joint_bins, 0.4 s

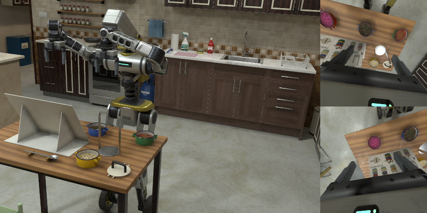R joints -1 110 33 113 -57 109 -145, 301 -356 402, 0 0 -100, 0 100 0, 110. L joints 113 16 -75 98 -64 107 -91, 342 15 395, 0 0 -100, 0 100 0, 110. Torso joints 463. Base. Camera 1826 865 786, -89 -32 -32, -35 93 6

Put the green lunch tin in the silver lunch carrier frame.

129 127 128 128 128 128 128 255 128 128 128 128 128 128 128 255 128 180 129 135
